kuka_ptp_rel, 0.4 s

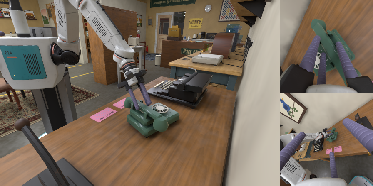R joints 142 44 77 128 76 18 50, 455 120 448, 40 90 -20, 91 -41 -1, 116. L joints 156 9 -47 119 106 -25 51, 523 627 124, 58 30 -76, 9 -95 -31, 52. Torso joints 593. Camera 1025 516 405, -90 16 -41, 17 99 1

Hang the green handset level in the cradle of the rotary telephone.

R: PTP_REL {A1 -0.05, A2 -0.09, A3 -0.04, A4 -0.10, A5 0.05, A6 -0.04, A7 -0.05}
L: PTP_REL {A1 1.53, A2 -12.30, A3 -8.02, A4 3.33, A5 -10.73, A6 -11.67, A7 20.24}
L: GRIP(91.7)
